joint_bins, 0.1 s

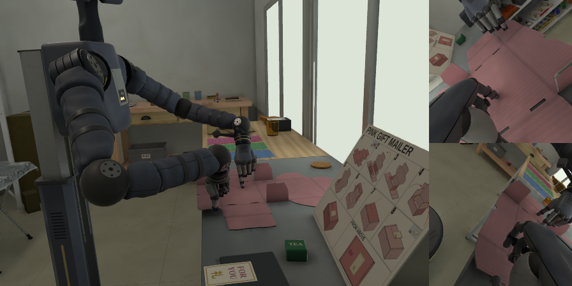R joints 23 47 -47 107 82 -62 -57, 391 -134 21, 0 8 -100, -3 100 8, 31, tips 16 14 108, 16 77 107, 6 43 74, -10 40 66, -22 39 60. L joints 50 35 -69 81 92 -60 -62, 506 99 14, 1 -1 -100, 5 100 -1, 65, tips 15 8 124, 15 -98 126, 6 -45 63, -10 -42 56, -22 -41 51. Torso joints 739. Base. Camera 380 -1100 442, 3 97 -22, 100 -4 -6

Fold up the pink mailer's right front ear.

132 125 127 132 125 125 137 78 128 128 128 128 128 128 128 128 128 128 128 128 128 128 128 128 128 128 128 128 128 128 132 128 128 128 128 128 128 128 128 128 128 128 128 128 128 128 128 128 128 128
